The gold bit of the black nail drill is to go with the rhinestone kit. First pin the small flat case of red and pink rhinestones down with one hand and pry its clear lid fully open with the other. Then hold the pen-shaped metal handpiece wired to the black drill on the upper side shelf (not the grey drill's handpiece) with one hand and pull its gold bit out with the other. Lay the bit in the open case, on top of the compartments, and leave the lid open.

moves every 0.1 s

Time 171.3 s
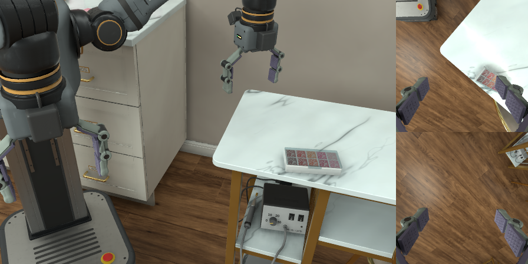C535 R453590347500600500590500544106e395556399 L530602441500600500590500544106e501550517

R497500502 L499499501
R497498501e501500499 L499497501
R497492501e501495499 L498491501e500491498
R498483501e501488499 L498483501e500483498
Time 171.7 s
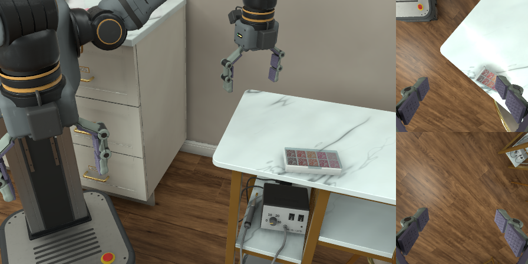C535 R453589347500600500590500544106e395555399 L530601441500600500590500544106e501549517

R498475501e501482498 L498474501e499474498
R497467502e502482496 L498466501e498467497
R497465502e503482495 L498464501e497464497
R497465502e502479496 L499465501e498465497
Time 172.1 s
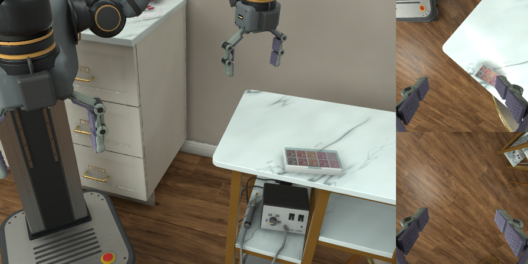C535 R453579347500600500590500544106e396549399 L530591441500600500590500544106e500540517

R498467501e501475498 L499467500e499466497
R498468501e501473499 L499467501e499466498
R498468502e500472499 L499467501e499467498
R497468502e500471500 L498467501e499468498
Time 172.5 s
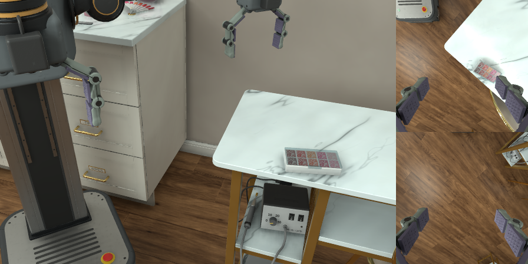C535 R454568347500600500590500544106e396540398 L530580441500600500590500544106e500530517

R497470502e500468501 L498469501e500469498
R497475501e498459504 L498474501e503474499
R497483501e498467504 L499483501e503482499
hold
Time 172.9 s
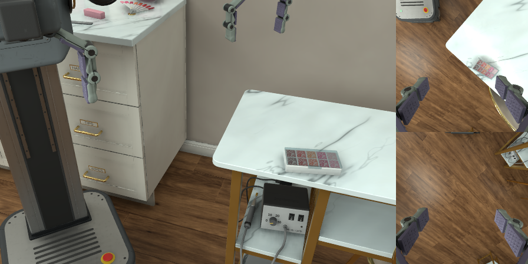C535 R453561347500600500590500544106e395528399 L530573441500600500590500544106e501521517

hold
hold
hold
hold
L498498501
